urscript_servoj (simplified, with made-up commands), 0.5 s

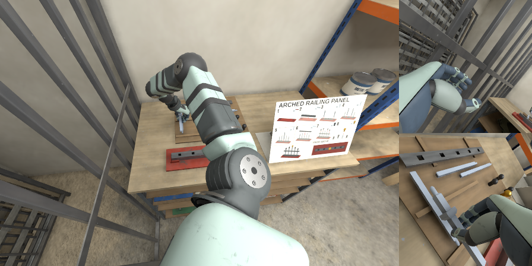R joints 116 44 14 73 63 -21 66, 425 -546 84, 19 11 -98, -68 -71 -21, 7, tips 13 24 105, 17 44 105, 3 42 106, -10 40 102. L joints 94 135 -15 103 -62 -75 -49, 52 265 118, 38 -92 2, -91 -38 -15, 29, tips 12 -19 104, 18 -60 106, 3 -60 105, -11 -60 102. Torso joints 810. Base. Head -64 52. Camera 85 -69 687, 27 -56 -78, -90 -44 0
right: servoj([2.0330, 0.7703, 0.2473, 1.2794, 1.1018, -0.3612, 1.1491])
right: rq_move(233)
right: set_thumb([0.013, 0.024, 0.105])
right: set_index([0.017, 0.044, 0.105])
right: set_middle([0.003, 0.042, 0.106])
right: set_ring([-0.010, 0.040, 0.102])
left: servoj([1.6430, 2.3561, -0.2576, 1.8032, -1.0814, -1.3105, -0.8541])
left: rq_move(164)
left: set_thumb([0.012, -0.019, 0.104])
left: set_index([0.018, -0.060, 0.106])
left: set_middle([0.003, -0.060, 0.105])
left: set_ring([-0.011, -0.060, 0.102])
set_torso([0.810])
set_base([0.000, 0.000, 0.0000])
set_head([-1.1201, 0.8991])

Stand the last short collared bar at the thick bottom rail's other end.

right: servoj([2.2573, 0.9410, 0.2934, 1.4562, 0.9347, -0.1911, 1.1019])
right: rq_move(255)
right: set_thumb([0.012, 0.039, 0.100])
right: set_index([0.017, 0.035, 0.102])
right: set_middle([0.004, 0.037, 0.103])
right: set_ring([-0.010, 0.038, 0.101])
left: servoj([1.6432, 2.3567, -0.2572, 1.8023, -1.0815, -1.3111, -0.8533])
left: rq_move(165)
left: set_index([0.018, -0.059, 0.105])
set_base([0.000, 0.000, -0.0002])
